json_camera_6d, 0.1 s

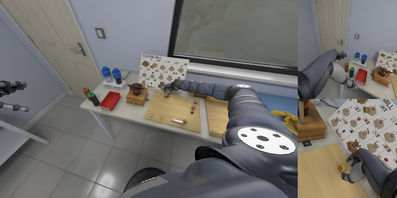R 152 -43 858, 0 66 75, -25 -73 64, 26, tips 15 19 124, 15 75 126, 7 44 74, -10 40 66, -21 39 60. L -470 -11 370, 53 2 85, 50 80 -33, 96, tips 15 12 123, 21 -106 124, 4 -106 125, -13 -107 122, -28 -104 102. Base. Head -24 49. Camera 673, 0 -66 -75
{"right": {"position": [0.152, -0.043, 0.858], "rotation": [-0.969, 0.185, -0.163, -0.247, -0.730, 0.637], "gripper": 0.026, "thumb": [0.015, 0.019, 0.124], "index": [0.015, 0.075, 0.126], "middle": [0.007, 0.044, 0.074], "ring": [-0.010, 0.040, 0.066], "little": [-0.021, 0.039, 0.060]}, "left": {"position": [-0.470, -0.011, 0.370], "rotation": [0.689, -0.595, -0.414, 0.498, 0.804, -0.326], "gripper": 0.096, "thumb": [0.015, 0.012, 0.123], "index": [0.021, -0.106, 0.124], "middle": [0.004, -0.106, 0.125], "ring": [-0.013, -0.107, 0.122], "little": [-0.028, -0.104, 0.102]}, "base": [0.000, 0.000, 0.000], "head": [-0.418, 0.853]}

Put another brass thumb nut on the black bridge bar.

{"right": {"position": [0.152, -0.033, 0.870], "rotation": [-0.967, 0.192, -0.169, -0.256, -0.728, 0.636], "gripper": 0.024, "thumb": [0.015, 0.022, 0.124], "index": [0.015, 0.072, 0.126], "middle": [0.007, 0.044, 0.074], "ring": [-0.010, 0.040, 0.065], "little": [-0.021, 0.039, 0.060]}, "left": {"position": [-0.469, -0.011, 0.370], "rotation": [0.690, -0.594, -0.413, 0.497, 0.804, -0.326], "gripper": 0.096, "thumb": [0.015, 0.012, 0.123], "index": [0.021, -0.106, 0.124], "middle": [0.004, -0.106, 0.125], "ring": [-0.013, -0.107, 0.122], "little": [-0.028, -0.104, 0.102]}, "base": [0.000, 0.000, 0.000], "head": [-0.417, 0.853]}
